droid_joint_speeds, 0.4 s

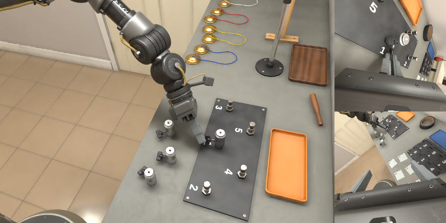R joints 80 29 -74 105 -55 7 -89, 517 9 259, 1 77 -64, 97 -17 -19, 110. L joints 75 75 -115 84 -9 11 -43, 549 540 41, 61 -31 -73, 33 -74 59, 7. Torso joints 821. Camera 718 159 658, -37 52 -77, 87 49 -9

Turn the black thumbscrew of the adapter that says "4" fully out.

[-0.02, -0.01, -0.01, -0.02, 0.01, 0.00, -0.03, 0.00, 0.46, -0.09, -0.09, 0.29, -0.73, -0.64, -0.05, 0.68, 0.010]
